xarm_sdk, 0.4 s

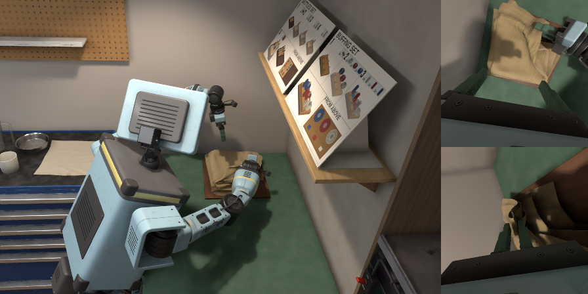R 711 204 85, 53 69 -50, -30 -40 -87, 16. L 581 309 247, 18 -4 -98, -32 -95 -2, 108. Base. Camera -190 -1099 1241, 40 73 -56, 89 -45 4
right.set_servo_cartesian([711.1, 204.2, 85.4, -119.9, -0.4, -37.4])
right.set_gripper_position(126)
left.set_servo_cartesian([580.8, 309.4, 246.7, -179.0, -10.7, -18.7])
left.set_gripper_position(838)
base.move(0.0, 0.0, 0.0)

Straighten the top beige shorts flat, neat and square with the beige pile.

right.set_servo_cartesian([711.2, 204.1, 87.3, -119.5, -0.7, -37.4])
right.set_gripper_position(0)
left.set_servo_cartesian([580.8, 309.4, 246.7, -179.0, -10.7, -18.8])
base.move(0.0, -0.1, 0.0)
